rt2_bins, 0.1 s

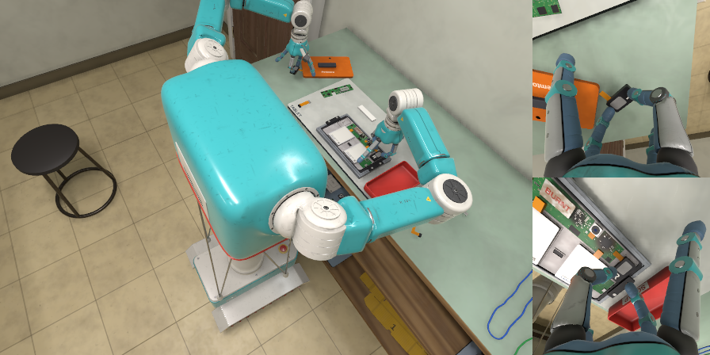R 472 -78 64, 0 -2 -100, 5 -100 2, 21, tips 0 -17 123, 93 0 111, 0 17 123, -90 0 114. L 439 398 60, 0 0 -100, -85 -52 0, 30, tips 0 21 122, 80 0 120, 0 -23 124, -80 0 120. Base. Camera -171 -426 889, 27 44 -85, 88 -48 3

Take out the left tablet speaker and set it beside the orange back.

0 128 128 128 128 128 128 213 128 128 128 128 128 128 128 128 128 128 128 128 128 131 119 129 128 129 225 128 128 128 128 128 128 128 128 128 128 128 128 128 128 128
